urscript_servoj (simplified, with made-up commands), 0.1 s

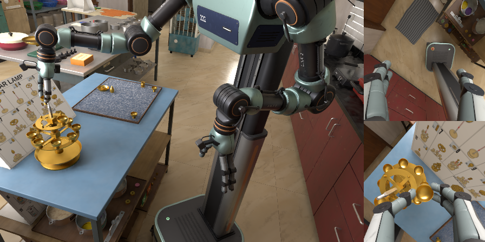R joints 35 10 63 11 -87 78, 640 -317 1033, 20 3 -98, 13 -99 0, 27, tips 0 -24 145, 12 20 147, -12 21 146. L joints -40 -1 140 -1 -100 89, 204 237 1016, 0 0 -100, -1 -100 0, 126, tips 0 75 145, 12 -74 147, -12 -74 147. Torso joints 940. Base. Camera 571 646 1526, -41 -73 -55, -90 43 10
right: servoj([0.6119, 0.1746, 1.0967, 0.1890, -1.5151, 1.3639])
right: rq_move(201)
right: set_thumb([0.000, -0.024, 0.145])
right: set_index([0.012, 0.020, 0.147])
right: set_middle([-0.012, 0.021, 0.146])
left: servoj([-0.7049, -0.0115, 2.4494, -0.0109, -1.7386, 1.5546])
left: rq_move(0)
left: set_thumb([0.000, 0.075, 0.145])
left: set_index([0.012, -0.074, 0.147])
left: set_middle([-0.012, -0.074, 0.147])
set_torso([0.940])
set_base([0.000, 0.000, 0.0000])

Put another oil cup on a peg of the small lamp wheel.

right: servoj([0.6830, 0.0848, 1.0248, 0.0761, -1.4988, 1.5197])
right: rq_move(231)
right: set_thumb([0.000, -0.015, 0.142])
right: set_index([0.012, 0.013, 0.145])
right: set_middle([-0.012, 0.015, 0.145])
left: servoj([-0.7079, -0.0147, 2.4514, -0.0129, -1.7371, 1.5522])
set_base([0.000, 0.000, 0.0002])
